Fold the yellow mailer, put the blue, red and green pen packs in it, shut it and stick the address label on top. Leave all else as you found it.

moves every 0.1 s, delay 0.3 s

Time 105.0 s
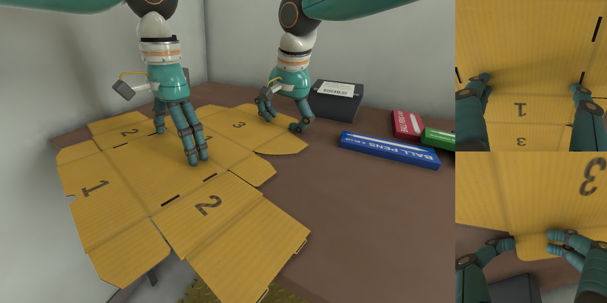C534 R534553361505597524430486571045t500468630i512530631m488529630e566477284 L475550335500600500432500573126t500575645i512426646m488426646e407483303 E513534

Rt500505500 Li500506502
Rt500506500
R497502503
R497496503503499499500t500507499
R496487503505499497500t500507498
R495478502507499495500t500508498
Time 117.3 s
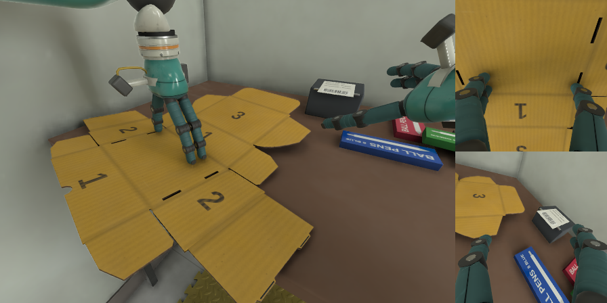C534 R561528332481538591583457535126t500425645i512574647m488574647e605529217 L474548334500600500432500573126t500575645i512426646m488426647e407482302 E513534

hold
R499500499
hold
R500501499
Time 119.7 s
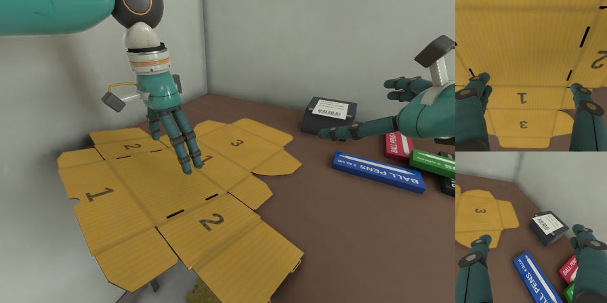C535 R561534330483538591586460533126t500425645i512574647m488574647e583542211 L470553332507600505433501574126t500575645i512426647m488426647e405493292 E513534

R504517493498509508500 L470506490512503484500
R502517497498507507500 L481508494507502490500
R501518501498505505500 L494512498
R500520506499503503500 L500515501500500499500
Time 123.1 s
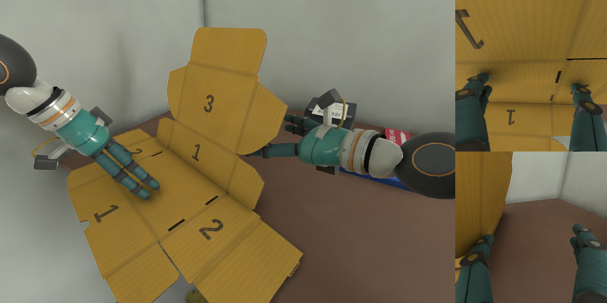C534 R521547335439526575577496564126t500428647i512574647m488574647e582540222 L453562328538589527438502579126t500576645i512424646m488426647e375494266 E513534

R477509480498499499500t500494497
R481512483498500499500t500494498 Lt500495502i500511504
R487512488498500499500t500494498
R490511492498500498500
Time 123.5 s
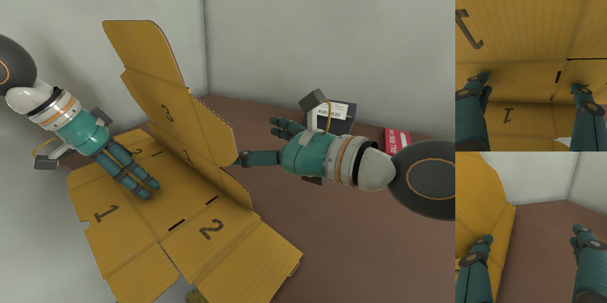C534 R512546326438526574576496565126t500427646i512574647m488574647e575544215 L453562328538589527438503579126t500576645i512424646m488426647e375494266 E513534

R491511494498499498500 Li500512504
R493510496498499499500 Li500512505
Rt500490496 Lt500494503
R496507500499500498500t500488495 Li500513505
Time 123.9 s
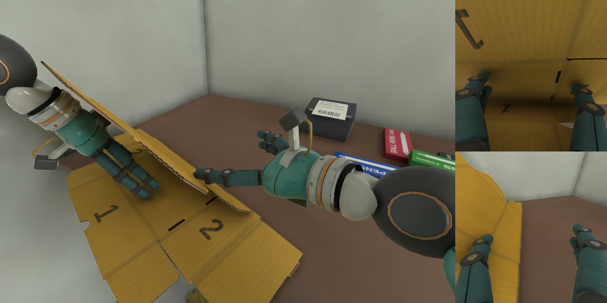C534 R506550320439529574576496565126t500427647i512574647m488574647e570547210 L453562328538589527438503579126t500576645i512424646m488426647e375494266 E513534

Rt500487494
Rt500486494
Rt500485493
Rt500484493 Lt500493502i500513504
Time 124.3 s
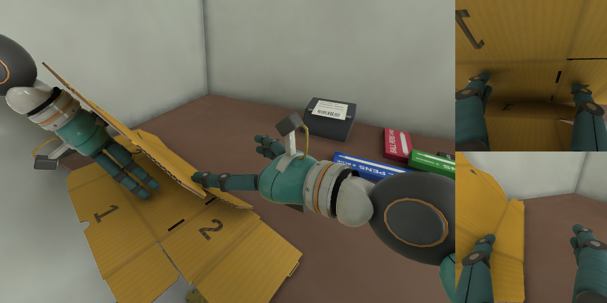C534 R505551319438530573576498565126t500430648i512574647m488574647e569547209 L453562328538589526438503579126t500576645i512425647m488426647e375494266 E513534

Rt500484492
Rt500484492
Rt500483491 Lt500492503i500514504
Rt500483491
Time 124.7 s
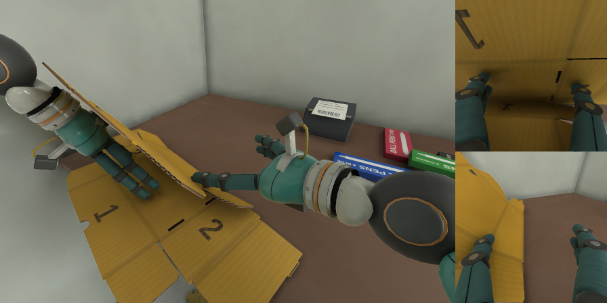C534 R505551319439530573576498565126t500429647i512574647m488574647e569547209 L453562328538589526438503579126t500576645i512425646m488426647e375494266 E513534

Rt500483491
Rt500483491 Li500515505
R495507498
R494508497t500483492 L499515499t500491503
R493510496 Lt500491504i500516506
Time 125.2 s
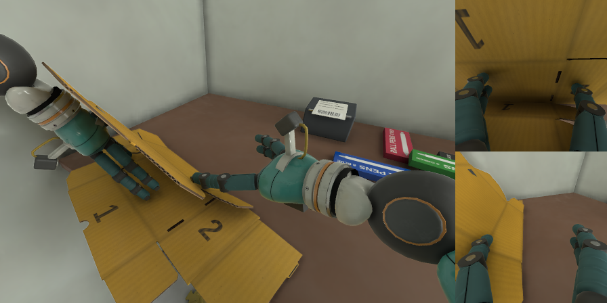C534 R505551319439530573576498565126t500427646i512574647m488574647e569547209 L453562328538589526439503579126t500576645i512425646m488426647e375494266 E513534

R493511496499499497500
R493511497t500483491 L500515498i500517506
hold
Rt500482490 Lt500491503i500517505
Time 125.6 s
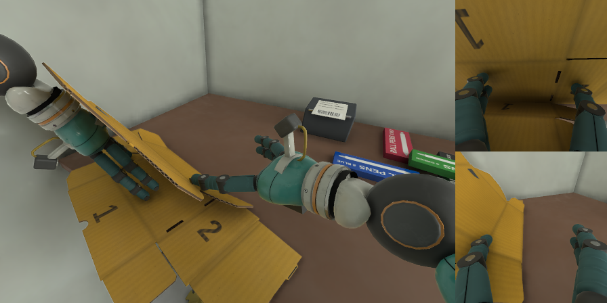C534 R505551319439530573576498564126t500426646i512574647m488574647e569547209 L453562328538589526439502579126t500576645i512424646m488426647e374494266 E513534

R494510498t500481490 Li500517505
hold
R500502503501499497500t500481490 Lt500490503i500518505
R510489513503499499500t500480490
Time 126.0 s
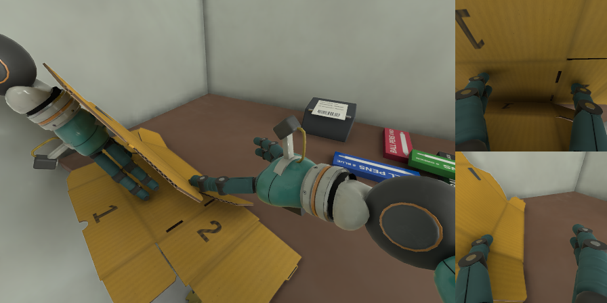C534 R504552318439530573576499565126t500427646i512574647m488574647e568547209 L453562328538589526439503579126t500576645i512425646m488426647e374494266 E513534

R521482522505499500500
R529484529504499501500t500488493 Lt500489504
R534494533502500500500t500498499 Li500519506
R535504534500501500500t500505503
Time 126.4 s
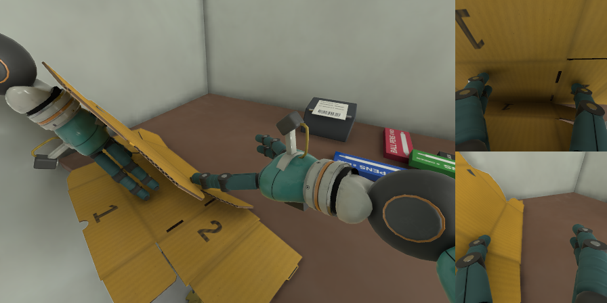C534 R506550321438529573576498565126t500419643i512574647m488574647e570546211 L453562328538589526439503579126t500576645i512425646m488426647e375494267 E513534

R535508518499503499500t500522508i500491500m500492500 L499507498t500489504i500520506
R535502490498505498500t500526508i500488500m500488500 L498494496
R534497468498507498500t500521505m500489500 L505487498496497504500t500489504
R534494462498507498500t500513501i500490499m500490499 L520489502492496510500t500498501i500505502
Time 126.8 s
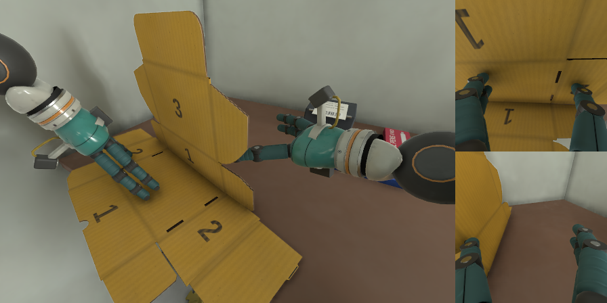C534 R519546333438526574576497565126t500410638i512574647m488574647e582540221 L453562328538589526439503579126t500576645i512424646m488426647e375494266 E513534

R534496462497506498500t500508500i500490499m500490499 L532496505489496515500t500507498i500489497
R534497464497505497500i500489500m500489500 L535500507487496517500t500509497i500485495
R529497467496499493500t500504500i500488500m500488500 L535501507487496517500i500487495
R521497471494489486500t500506500i500488497m500488496 L534501505487496517500i500492497
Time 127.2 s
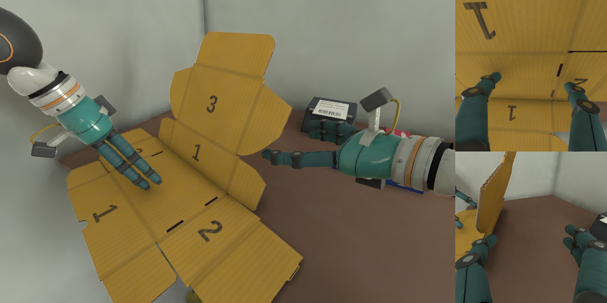C534 R535544323445529578581496558108t500436646i512561647m488560647e588541208 L457558327531593521436504577114t500566649i512442652m488426647e379493272 E513534

R518497475493482481500t500508500i500488494m500488493 L526504504490497514500
R516497476493480480500t500510500i500489490 L513510502
R515496476492480479500t500510499i500495493m500495493 L502515500
R514495475492480479500t500510496i500497495m500497495 L498517498500500500500
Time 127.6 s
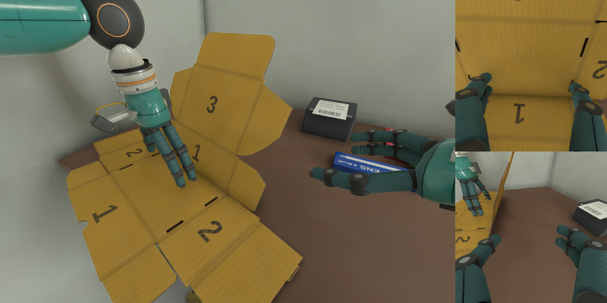C534 R547542309448541575579489561087t500442646i512547646m488546646e600536196 L471558330506600504431501572126t500574646i512428647m488426647e403497289 E513534

R515496476493479479500t500510492 L499513499
R516497476493479480500t500508493 L501507500
R516496476492480480500t500503502i500498499m500498499
R515496476492480479500t500498503i500500499m500501500
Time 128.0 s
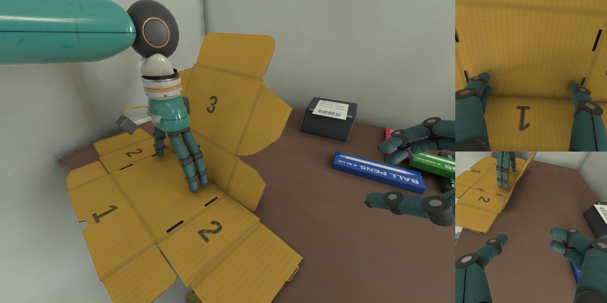C534 R554540298445565553552476582065t500454644i512536637m488536637e618518202 L474562330500600500430500571126t500575646i512426646m488426647e410499292 E513534

R514496477493480479500t500501496m500501500 Lt500499500
R514495477493480480500t500503496i500499500m500499500
R514495477492480480500t500502495i500501500m500501500
R514496477492481479500t500500497 Li500501501
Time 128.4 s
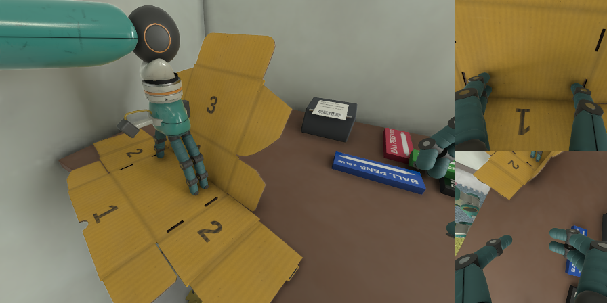C534 R561539287456585530516475595058t500460642i512535636m488535636e626504208 L474563330500600500430500572126t500576645i512426646m488426646e410499292 E513534

R514496476493480479500m500501500
R514495476493480479500t500500498
R511496482494485484500 Lt500498501m500500501
R505499492497493492500
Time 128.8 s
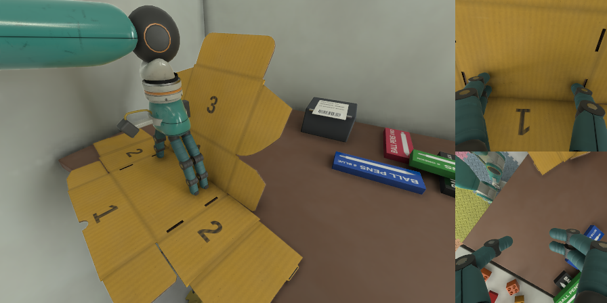C534 R567537276479597510481486597056t500463636i512535635m488536636e629494216 L474563330500600500430500572126t500576645i512426646m488426646e410499292 E513534

hold
Lm500501500
hold
R500500501
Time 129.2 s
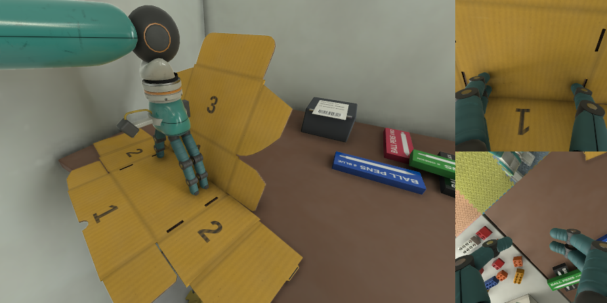C534 R572535268500600501459500591056t500463634i512536635m488536636e628489221 L474563330500600500430500572126t500576645i512426647m488426647e410499292 E513534

Lt500498501
R501500501
hold
R500500501 Li500502500
R500500501 Lt500497501
hold
L500506500
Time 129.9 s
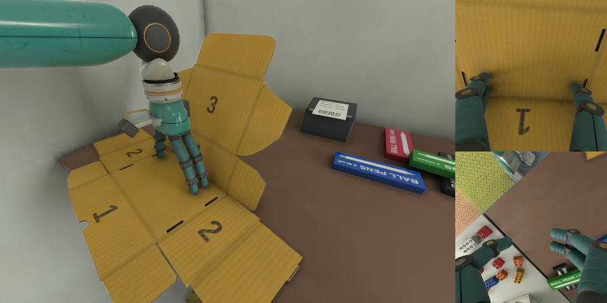C534 R572535268500600500459500591056t500463634i512536635m488536636e628489221 L474563330500600500430500571126t500576645i512426647m488426647e410499292 E513534

L500510499
L502512499
L510512495500498500500
L520512490499496500500t500497502m500502501
L526511486499495501500t500496502
L528511485500494501500t500494503
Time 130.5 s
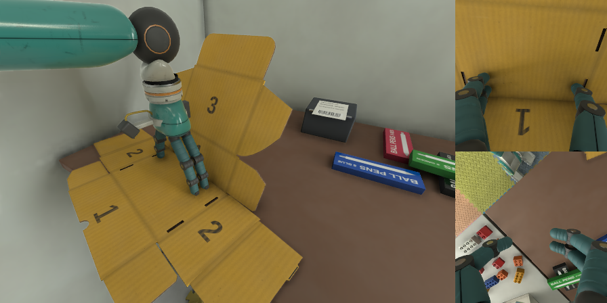C534 R572535268500600501459500591056t500463634i512536635m488536636e628489221 L474563331500600500430500571126t500576645i512426646m488425646e410499292 E513534

L527510485500494501500
L526510485500494502500t500492503m500499500
L526510485500494502500i500499501
L526510485500495501500t500492504m500499500
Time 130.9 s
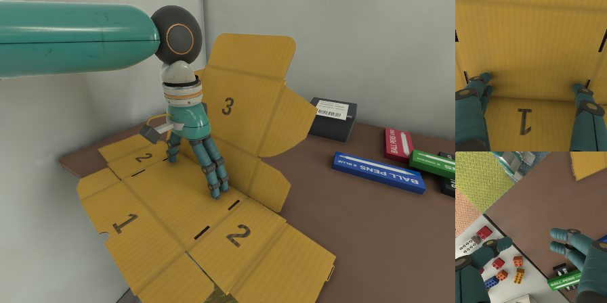C534 R572535268500600500459500591056t500463634i512536635m488536636e628489221 L485563326501600500425501566126t500578644i512428647m488428647e416501293 E513534

L526510486500495501500t500492504i500499501m500499500
L526510486500494501500i500499500
L527510485500494501500t500491503
L527510485500494501500i500499499
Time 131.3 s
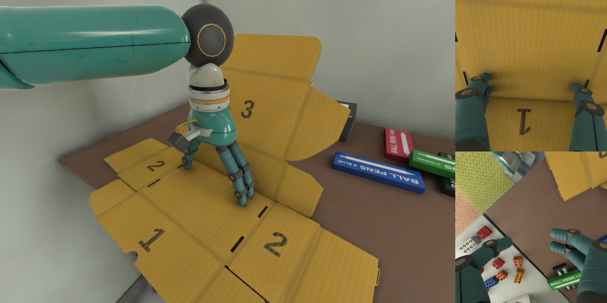C534 R572535268500600500459500591056t500463634i512536635m488536636e628489221 L495563321501600500420501560126t500577645i512427647m488427647e424504294 E513534

L526510486500494501500
L526510486500494501500t500491502i500499499m500499499
L526510486500494500500
L526510486500494500500t500491503
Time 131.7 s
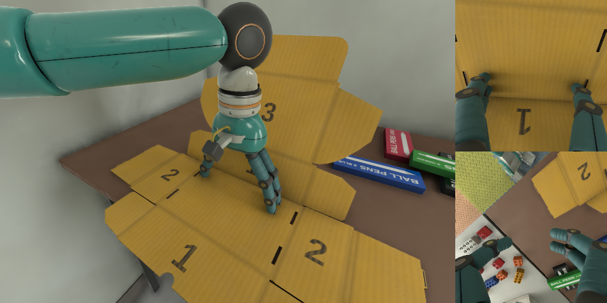C534 R572535268500600500459500591056t500463634i512536635m488536636e628489221 L506563316500600500415500553126t500576645i512426647m488426647e433505294 E513534

L526510485500494501500
L524510486500495501500
L516510491
L506510495499498500500t500490504i500501501m500501501
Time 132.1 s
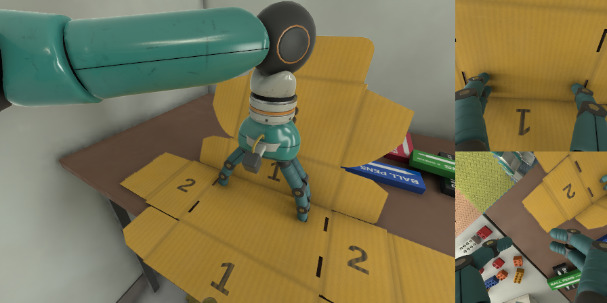C534 R572535268500600500459500591056t500463634i512536635m488536636e629489221 L516563311500600500411500546126t500576645i512425646m488425646e443507293 E513534

hold
hold
L501503499500500500500
L501505498i500501501
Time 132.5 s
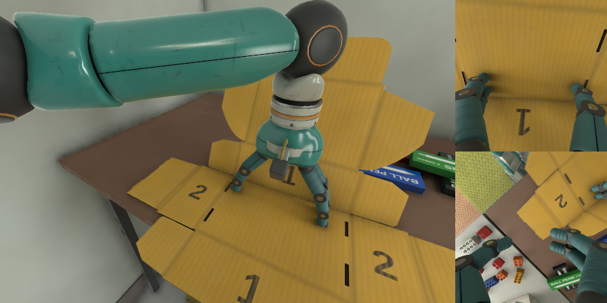C534 R572535268500600500459500591056t500463634i512536635m488536636e629489221 L522563309500600500410500543126t500576645i512425646m488425646e449507292 E513534

L501506498499499500500i500502500
L500506498499499500500m500502501
L500506498
Lt500493503i500503501
Lm500503501
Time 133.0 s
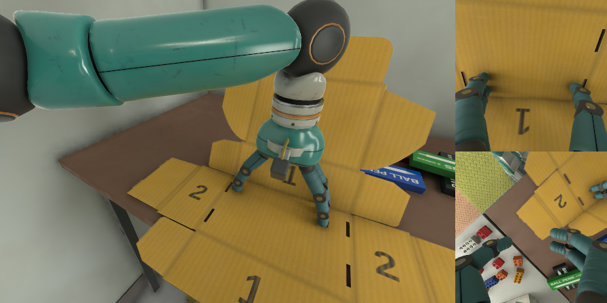C534 R572535268500600500459500591056t500463634i512536635m488536636e628489221 L522563309500600501410500543126t500574646i512425647m488425646e449507292 E513534

R500501502 L499506499499499500500 B499500498
R499501505500499500500 L497506501499498500500t500493502 B498501496
R498500507500498500500 L495506502t500493502i500503502m500503501 B497501493
R497500509500498500500 L494506504499497500500t500494502 B496502490
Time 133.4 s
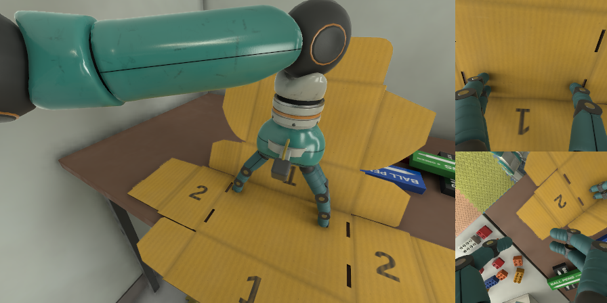C534 R572535268500600500459500591056t500463634i512536635m488536636e628489221 L522563309500600501410499543126t500574646i512425646m488425646e449507292 E513534

R497501511500497500500 L493506505499497500500i500504502 B495502487
R497501514500497500500 L491506506499496500500 B494503484
R496501516500496500500 L490506508500496500500 B494503482
R495500517500496500500 L489506509500496500500t500495502m500504502 B493503481
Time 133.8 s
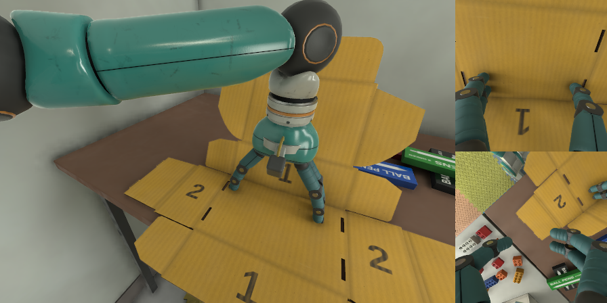C534 R571535271500600500457500590056t500463634i512536635m488536636e627490224 L520563311499600500408499540126t500574646i512425646m488425646e448507292 E513534

R494500518500496500500 L488506510500495500500 B492503479
R494501518500496500500 L488506510499495500500i500504502 B491504478
R494501519500496500500 L487506510499495500500i500504501 B491504478
R493500520500495500500 L487506510500495500500m500503501 B491504477
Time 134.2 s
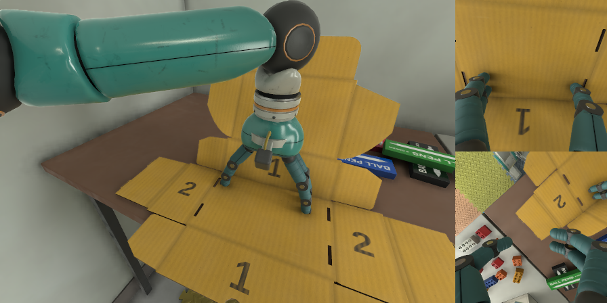C534 R569535278500600500452500588056t500463634i512536635m488536636e624491231 L516563314500600500406500535126t500574646i512425647m488426646e444507293 E513534

R493500519500495500500 L487506509500495501500 B492504477
R493500518500496500500 L487506509500496501500t500494502 B492504478
R493501518500496500500 L487506508499496500500 B492503480
R493501516500496500500 L488506508499496500500i500502501 B493503481
